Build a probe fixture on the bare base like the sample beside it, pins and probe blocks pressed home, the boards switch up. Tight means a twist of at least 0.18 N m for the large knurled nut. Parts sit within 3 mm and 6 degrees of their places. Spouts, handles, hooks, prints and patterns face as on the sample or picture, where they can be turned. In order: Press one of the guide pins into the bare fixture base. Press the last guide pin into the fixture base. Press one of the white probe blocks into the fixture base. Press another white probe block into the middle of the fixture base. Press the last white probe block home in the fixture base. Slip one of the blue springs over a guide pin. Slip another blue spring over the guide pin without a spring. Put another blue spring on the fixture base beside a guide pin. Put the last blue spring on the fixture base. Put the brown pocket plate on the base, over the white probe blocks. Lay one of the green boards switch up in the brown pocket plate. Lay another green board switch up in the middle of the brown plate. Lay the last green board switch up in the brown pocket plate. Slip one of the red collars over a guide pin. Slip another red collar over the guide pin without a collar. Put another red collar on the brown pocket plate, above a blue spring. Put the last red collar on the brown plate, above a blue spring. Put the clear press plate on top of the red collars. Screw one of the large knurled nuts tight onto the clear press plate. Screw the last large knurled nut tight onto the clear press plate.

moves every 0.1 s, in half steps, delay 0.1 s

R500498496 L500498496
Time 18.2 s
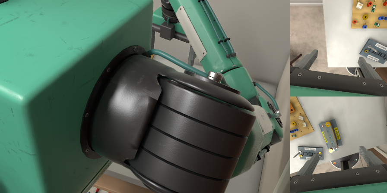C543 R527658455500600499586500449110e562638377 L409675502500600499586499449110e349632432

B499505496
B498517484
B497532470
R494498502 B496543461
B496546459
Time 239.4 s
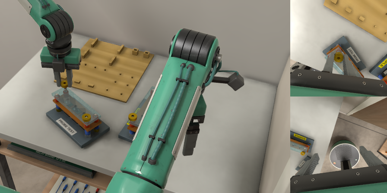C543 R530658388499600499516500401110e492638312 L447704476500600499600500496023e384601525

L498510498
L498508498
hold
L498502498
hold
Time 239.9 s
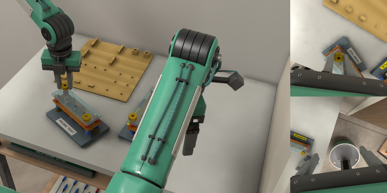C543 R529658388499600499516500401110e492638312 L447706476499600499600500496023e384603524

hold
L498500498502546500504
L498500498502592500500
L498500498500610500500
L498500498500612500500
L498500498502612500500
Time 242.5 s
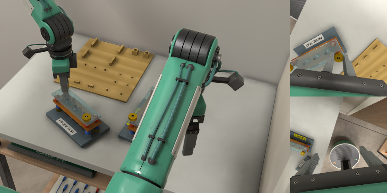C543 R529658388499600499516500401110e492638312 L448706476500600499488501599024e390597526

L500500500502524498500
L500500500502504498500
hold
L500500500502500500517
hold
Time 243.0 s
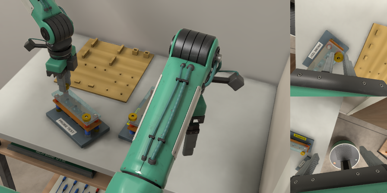C543 R530658388499600499516500401110e492638312 L448706476500600499528501596024e391596526

hold
hold
L498498496500490500500
L498496496500452500500
L498496498500412498500
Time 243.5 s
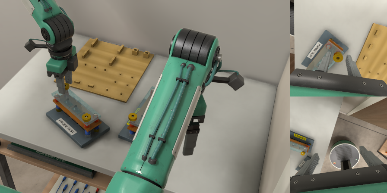C543 R530658389499600499516500401110e492638312 L448706476500600500525500597041e391597526

L496498498500394498500
L498498498500390500500
L498498498500388500500
L498498500500388500500
L496498498500388500500
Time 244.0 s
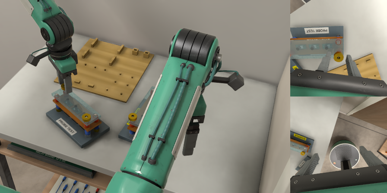C543 R530658389499600499516500401110e492638312 L448706476500600500438500578041e390598526

L498498498500388498500
L498498498500388498500
L498498498500390500500
L498498496500390500500e504504500
L498498496500390500500
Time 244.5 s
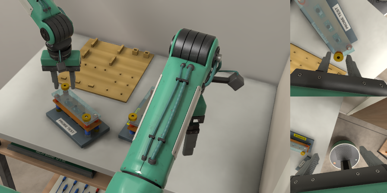C543 R530658388499600499516500401110e492638312 L447706477500600501400500496041e388599526

L500498498500388498500
L498498498500388500500
L498498498500388500500
L498498496500388498500
L498498496498388498500
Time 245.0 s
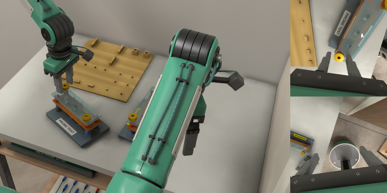C543 R530658389499600499516500401110e492638312 L447706476499600501462500408041e388600525

L498498496498388498500
L500498498500388500500
L500498496500388500500
L498498498500390500500
L498498498500390498500
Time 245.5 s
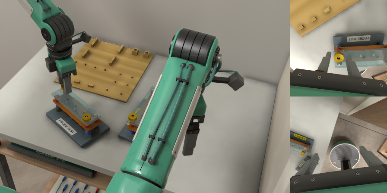C543 R530658389499600499516500401110e492638312 L447706476499600500560500420041e386601525

L498498498500388498500
L500498498500388498500
L500498498500388500500
L500498498500396500494e498506498
L498498498500436498500
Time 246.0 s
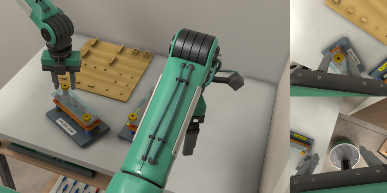C543 R530658389499600499516500401110e492638312 L448706476500600500599500511041e383603524

L500498498500476498500
L498498496500496500494
hold
L498498498500502500494
hold
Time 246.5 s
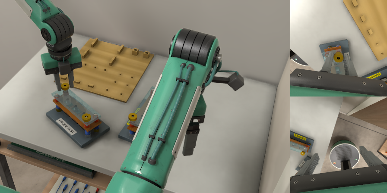C543 R530658389499600499516500401110e492638312 L448706476500600500592500539029e383603524

L498498498500500500494
hold
hold
L498498498500508500500
L498498498500546500500
L498500498500588500500
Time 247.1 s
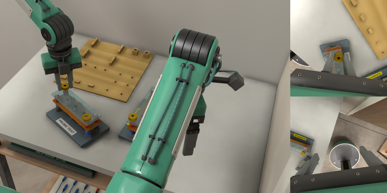C543 R530658388499600499516500401110e492638312 L448706476500600499594500533024e383603524

L498500498502606500500
L498500498502610500500
L498500498500612502500
L498500498500612502500
L498500498502612500500
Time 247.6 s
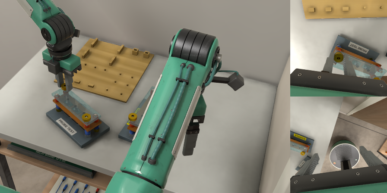C543 R530658389499600499516500401110e492638312 L448706476499600499579500439024e385602525

L496500498502612500500
L496500498502612502500
L496500498502612502500
L498500500500612502500
L498500500500612500504
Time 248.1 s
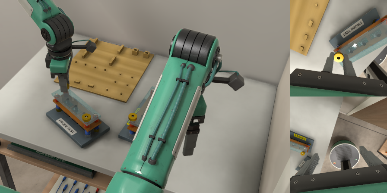C543 R530658388499600499516500401110e492638312 L447706476500600500488500401024e387600525

L498500500502612500500
L498500500502610500500
L498500500502610500500
L498500500502612500500
L498500500502612500500
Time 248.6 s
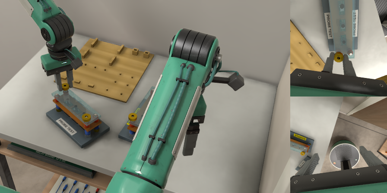C543 R530658388499600499516500401110e492638312 L448706476500600500409500459024e388599525

L498500500502612500500
L498500500502612500500
L498500500502610500500
L498500500502612500500
L498500500502612500500
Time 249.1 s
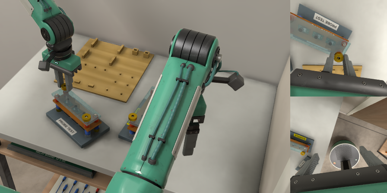C543 R530658388499600499516500401110e492638312 L448706476500600500418500558024e389598526

L498500500502612500500
L498500500502612500500
L498500500502612500500
L498500500502604498500e512494501
L498500500502566498500
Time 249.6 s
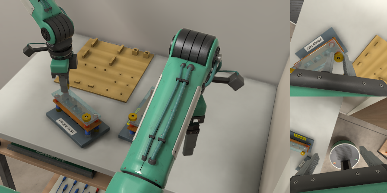C543 R530658388499600499516500401110e492638312 L448706476500600499508501600024e390597526

L498500500502524500500
hold
hold
L498500500502498500517
hold
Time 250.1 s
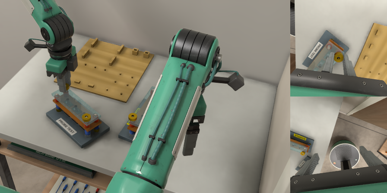C543 R530658388499600499516500401110e492638312 L448706476500600499528501596024e391596526

hold
hold
L500496496500492500500
L500496496500454500500
L498498498500412498500
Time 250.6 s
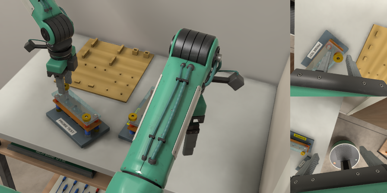C543 R530658389499600499516500401110e492638312 L448707476500600500525500597041e391596526

L498498500500392498500
L498498500500390500500
L498498498500390500500
L498498496500388500500
L498498498500388500500
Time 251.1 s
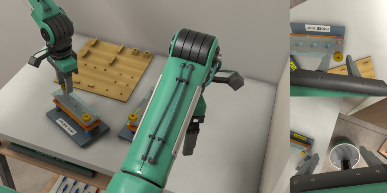C543 R530658389499600499516500401110e492638312 L448706477500600500438500578041e390597526

L498498498500388500500
L498498498500388500500
L498498498500388498500
L498498498500388498500
L498498498500390500500
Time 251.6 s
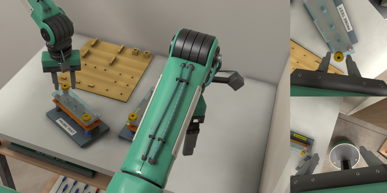C543 R530658389499600499516500401110e492638312 L447707477500600500403500476041e389599526

L498498496500390500500
L498498496500388500500
L498498496500388500500
L498498498500388498500
L498498498500388498500
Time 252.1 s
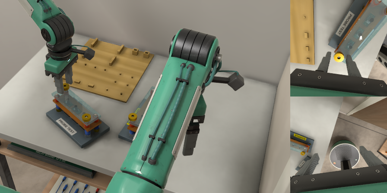C543 R530658388499600499516500401110e492638312 L447706476499600501471500404041e387600525

L500498498500388498500
L500498496498388500500e502502500
L498498496498388500500
L500498498500388498500
L498498498500388498500
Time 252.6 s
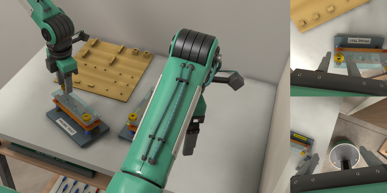C543 R530658389499600499516500401110e492638312 L447706476499600500568500427041e386601525

L498498498500388500500
L498498498500390500500
L500498498500388500500
L500498498500396498494
L498498498500434498500
